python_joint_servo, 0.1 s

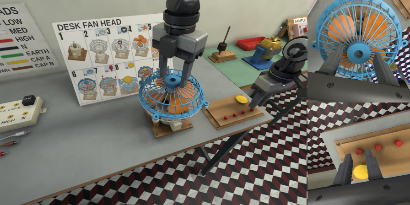R joints 99 62 -108 92 -86 80 8, 463 -357 53, 0 0 -100, -35 94 0, 25. L joints 118 5 -105 83 120 -83 33, 421 -36 193, 0 0 -100, -63 -78 0, 58. Torso joints 360. Base. Head 2 47. Camera 120 4 413, 68 3 -73, 4 -100 0
right.servo_j([1.726, 1.085, -1.887, 1.607, -1.506, 1.389, 0.145])
right.gripper.move(0.025)
left.servo_j([2.058, 0.090, -1.835, 1.442, 2.086, -1.446, 0.568])
left.gripper.move(0.058)
torso.move(0.360)
base.move(0.000, 0.000, 0.000)
head.move(0.042, 0.821)

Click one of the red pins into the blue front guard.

right.servo_j([1.692, 1.081, -1.895, 1.604, -1.523, 1.351, 0.149])
left.servo_j([2.087, 0.130, -1.812, 1.473, 2.101, -1.475, 0.570])
head.move(0.039, 0.821)
